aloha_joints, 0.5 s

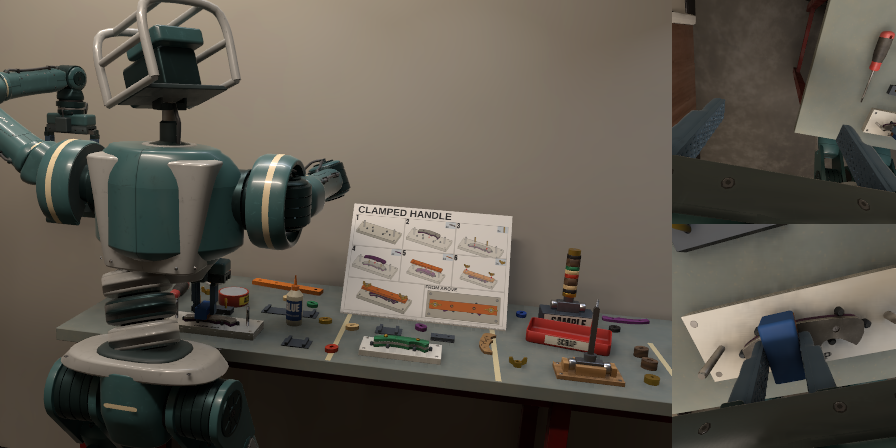R joints 92 6 -112 120 -100 71 -66, 256 22 850, 1 0 -100, 4 -100 0, 30. L joints -3 120 17 99 121 -97 16, 367 430 1155, 0 0 -100, 0 -100 0, 110. Torso joints 383. Base. Camera -1151 -572 1388, 96 20 -21, 21 -98 5
[-0.056, 2.088, 0.298, 1.721, 2.119, -1.696, 0.280, 1.00, 1.602, 0.097, -1.950, 2.102, -1.753, 1.235, -1.146, 0.27, 0.383, 0.000, 0.000, 0.000]

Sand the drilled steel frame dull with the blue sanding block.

[-0.059, 2.098, 0.306, 1.710, 2.129, -1.704, 0.277, 1.00, 1.616, 0.141, -1.962, 2.141, -1.748, 1.234, -1.155, 0.19, 0.379, 0.000, 0.000, 0.000]
